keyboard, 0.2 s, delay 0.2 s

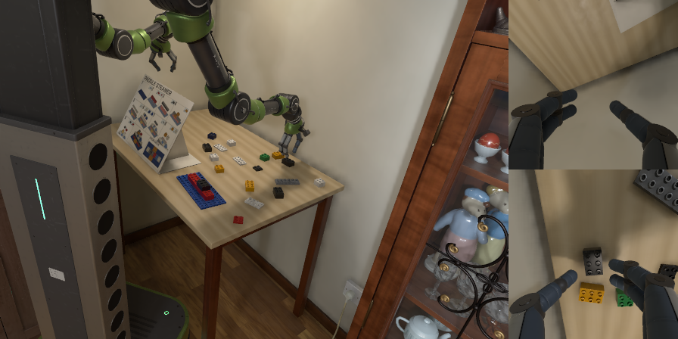R 220 636 1349, 0 100 0, -73 0 -68, 42, tips 0 -30 146, 12 29 147, -12 29 146. L -373 418 1662, 10 93 36, -99 13 -7, 44, tips 0 31 145, 12 -30 147, -12 -30 147. Base. Camera 698, 5 48 88, 99 -11 0

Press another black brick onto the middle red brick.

R> f15 s1 x1
